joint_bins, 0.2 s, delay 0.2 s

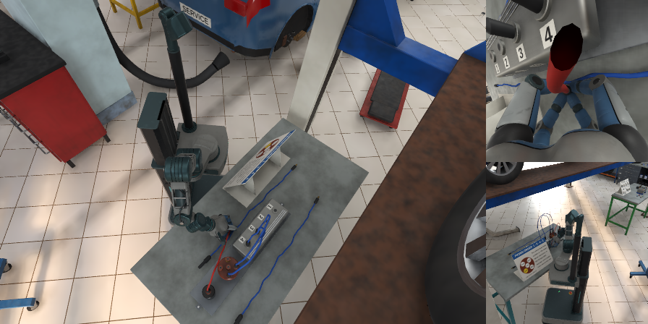R joints 106 -20 31 128 -39 26 119, 232 -395 24, 55 21 -81, -83 21 -52, 11, tips 0 -20 156, 19 0 156, 0 10 153, -11 0 154. Torso joints 586. Base. Camera 264 -809 1363, 1 52 -86, 100 6 4

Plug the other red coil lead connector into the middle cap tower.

129 128 123 130 127 131 129 0 128 128 128 128 128 128 128 128 128 128 128 128 128 128 128 128
